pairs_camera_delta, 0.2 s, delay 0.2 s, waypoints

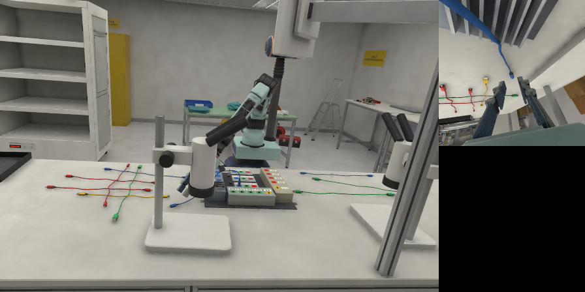R -143 181 1157, -60 79 -16, 60 31 -74, 33. Base. Camera 606, 8 -95 -31

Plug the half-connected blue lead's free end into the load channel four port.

position x=-29 y=+41 z=-5 rotation rx=+1.8 ry=+1.0 rz=-2.5 grip=-1 | base forward=+0 left=+0 turn_left=+0.0
